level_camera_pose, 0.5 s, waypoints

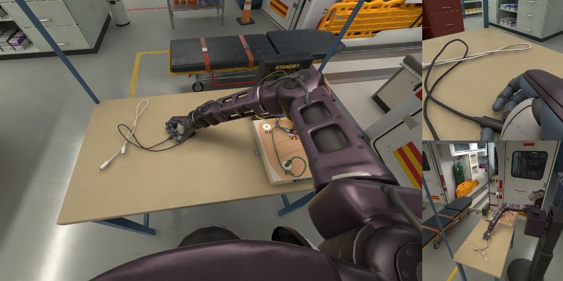R -152 537 363, -49 76 -42, -65 0 76, 13, tips 14 21 90, 14 57 91, 5 36 62, -8 34 55, -18 33 50. Base. Head -8 57. Camera 1391, 0 84 54, 100 0 0
R462634341451576458435500576013t500500500i500500500m500500500r500500500l500500500 B500500500 E500500

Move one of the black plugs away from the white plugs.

R462636340451576458435500576011t500498500i501491500
